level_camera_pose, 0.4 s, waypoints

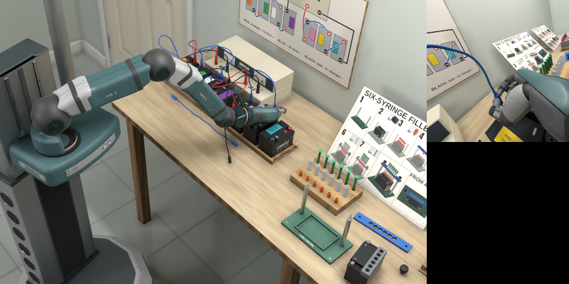R 251 1316 1592, 43 40 81, 90 -9 -43, 0, tips 18 36 105, 19 56 107, 7 45 63. Base. Camera 2226, 1 68 73, 100 -2 0
R563829648543540581590491457000t500500500i500500500m500500500 B500500500

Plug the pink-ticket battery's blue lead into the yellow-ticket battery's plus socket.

R562830648542539582589496455000t502515491i503484489
